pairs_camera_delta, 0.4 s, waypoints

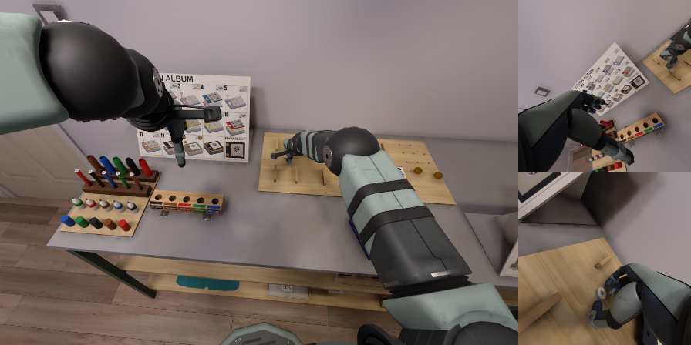R 107 -60 888, -1 59 81, -8 -81 59, 18, tips 14 18 90, 14 61 91, 5 37 63, -9 34 56. L -148 -57 440, 0 63 77, 21 76 -62, 81, tips 13 10 103, 18 -89 104, 3 -89 105, -11 -90 102. Base. Camera 1457, 0 -63 -78

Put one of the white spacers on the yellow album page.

R: position x=-1 y=+3 z=+3 rotation rx=+0.1 ry=+0.0 rz=+0.0 grip=+1 thumb thumb_x=+0 thumb_y=+0 thumb_z=+0 index index_x=-1 index_y=+0 index_z=+0 middle middle_x=+0 middle_y=-1 middle_z=+0 ring ring_x=+0 ring_y=+1 ring_z=+0 | L: position x=-1 y=+0 z=+0 rotation rx=+0.1 ry=+0.0 rz=+0.0
